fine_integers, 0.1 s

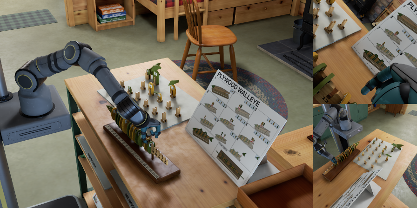R 404 -408 113, 0 4 -100, 99 17 1, 25, tips 13 13 105, 13 65 105, 5 36 62. Base. Camera -118 -1549 1059, 36 76 -53, 90 -43 0
40428,-40807,11304,-20092,-23752,-501,2524,1301,1283,10476,1299,6486,10537,547,3647,6211,0,0,0

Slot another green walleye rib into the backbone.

40897,-35446,14119,-18311,-25178,-509,1896,1300,1589,10424,1298,6266,10485,549,3621,6154,-1,2,0
